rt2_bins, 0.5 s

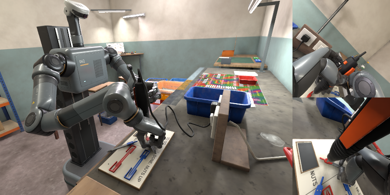R 638 -278 12, -1 -1 -100, 84 54 -2, 0, tips 17 34 108, 24 53 110, 6 45 63, -13 39 58. L 589 -243 185, 14 -99 -7, -99 -14 -8, 37, tips 18 -18 124, 26 -72 124, 6 -71 124, -13 -38 59. Base. Camera 816 -664 370, -42 83 -37, 90 43 -5

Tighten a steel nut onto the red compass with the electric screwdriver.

0 128 128 128 128 128 128 254 128 128 128 128 128 128 128 128 128 128 128 128 128 128 128 128 128 128 195 128 128 128 128 128 128 128 128 128 128 128 128 128 128 128
